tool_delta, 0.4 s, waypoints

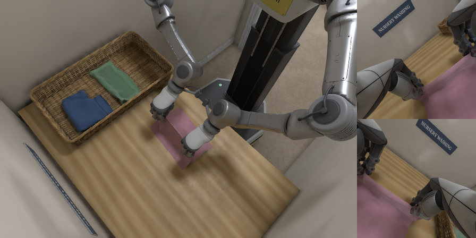R -13 996 518, -8 99 -6, -76 -10 -64, 0, tips 17 41 135, 26 53 135, 7 53 136, -11 52 132. L 93 996 381, -8 99 -6, 80 10 59, 0, tips 17 -41 135, 27 -54 136, 7 -54 136, -12 -52 131. Base. Camera 1089, 5 89 46, 100 -6 0

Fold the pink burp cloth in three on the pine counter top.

R501478496496500500500t503524490i496489495m499491496r500500500 L501522496504500500500t503475490i494513494m499508495r500500500 B500500500
